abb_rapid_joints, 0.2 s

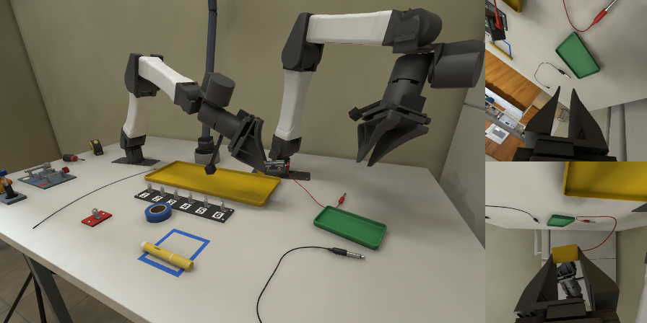R joints 66 38 75 6 71 -22, 278 281 114, 5 88 -47, -98 -5 -18, 40. L joints -53 10 89 78 60 -40, 285 500 151, 43 -26 -86, -14 93 -35, 21. Camera 771 382 318, -89 -27 -36, -28 96 -3
T_ROB_R: MoveAbsJ [65.9,38.2,75.4,6.5,71.5,-22.3], vmax, fine, tool0;
T_ROB_R: g_MoveTo 39.7;
T_ROB_L: MoveAbsJ [-53.3,9.5,89.1,78.0,59.9,-40.0], vmax, fine, tool0;
T_ROB_L: g_MoveTo 21.3;

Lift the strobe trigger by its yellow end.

T_ROB_R: MoveAbsJ [62.6,38.1,80.6,-3.4,64.1,-26.0], vmax, fine, tool0;
T_ROB_R: g_MoveTo 29.7;
T_ROB_L: MoveAbsJ [-51.6,6.2,90.8,79.2,55.9,-38.7], vmax, fine, tool0;
T_ROB_L: g_MoveTo 21.7;
